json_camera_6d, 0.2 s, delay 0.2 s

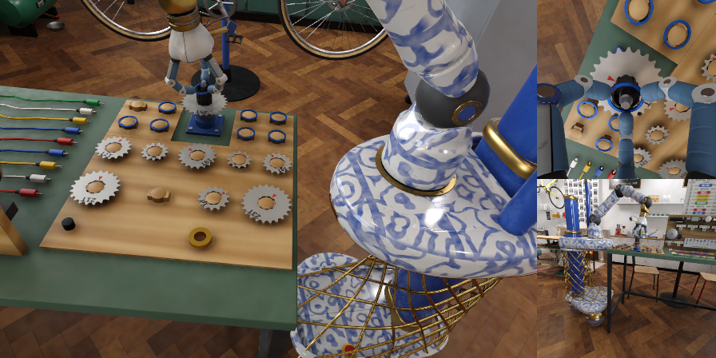R -144 -199 803, 9 64 76, -6 77 -64, 36, tips 0 -27 132, 22 13 132, -22 12 132. Base. Camera 1401, 8 -70 -71
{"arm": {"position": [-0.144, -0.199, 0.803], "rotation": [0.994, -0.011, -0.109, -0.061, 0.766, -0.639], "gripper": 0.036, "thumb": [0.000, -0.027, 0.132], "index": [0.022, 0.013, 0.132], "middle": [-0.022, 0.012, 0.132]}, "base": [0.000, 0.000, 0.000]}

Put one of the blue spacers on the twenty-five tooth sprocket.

{"arm": {"position": [-0.144, -0.198, 0.805], "rotation": [0.997, 0.075, -0.013, -0.063, 0.720, -0.691], "gripper": 0.021, "thumb": [0.000, -0.024, 0.130], "index": [0.017, 0.011, 0.129], "middle": [-0.018, 0.010, 0.129]}, "base": [0.000, 0.000, 0.000]}
